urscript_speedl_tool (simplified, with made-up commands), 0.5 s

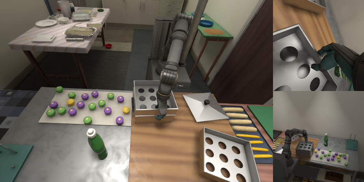R 132 552 370, -23 92 32, 12 36 -93, 26, tips 12 20 105, 19 59 105, 5 59 105. Base. Camera 1554, 3 73 68, 100 -4 0

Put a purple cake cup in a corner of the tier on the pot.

speedl(in_tool([-0.018, -0.036, -0.091, 0.00, 0.00, 0.00]), a=5)
rq_move(170)
set_thumb([0.000, 0.000, 0.000])
set_index([0.000, 0.000, 0.000])
set_middle([0.000, 0.000, 0.000])
set_base([0.000, 0.000, 0.000])
